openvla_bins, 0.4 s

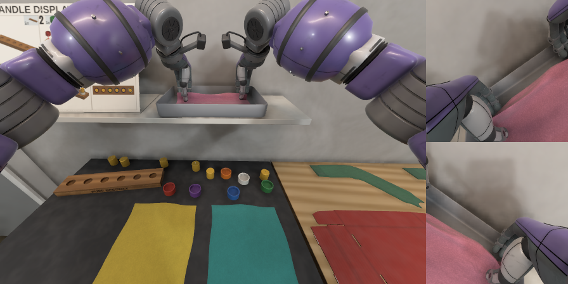R 96 -173 500, 0 76 65, 1 -65 76, 31, tips 15 24 124, 21 70 125, 4 70 125, -12 71 121. L -90 -162 487, 0 76 65, -1 65 -76, 31, tips 15 -24 124, 21 -70 125, 4 -70 125, -13 -70 122. Base. Head 0 35. Camera 536, 0 -82 -57

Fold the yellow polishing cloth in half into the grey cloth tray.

128 107 104 138 128 128 83 128 128 128 128 128 128 128 128 128 128 128 128 128 103 113 137 128 128 82 128 128 128 128 128 128 128 128 128 128 128 128 128 128 128 128 128
